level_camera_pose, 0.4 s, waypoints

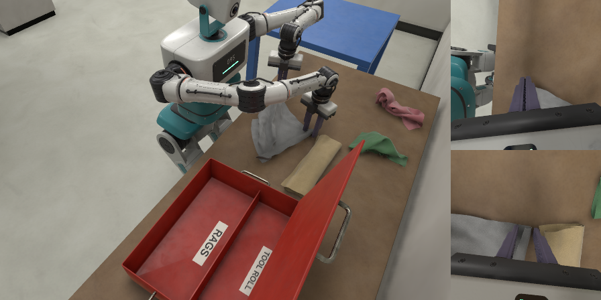R 347 888 859, 1 100 0, 62 0 -79, 36. L 241 832 1053, 1 100 0, 96 -1 -26, 2. Base. Camera 904, 0 76 65, 100 -1 0
R587722465501600500562500421036 L560708513501600500596499474002 B500500500

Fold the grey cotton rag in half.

R587722465500600500562500421024 L560708513501600500597499475000
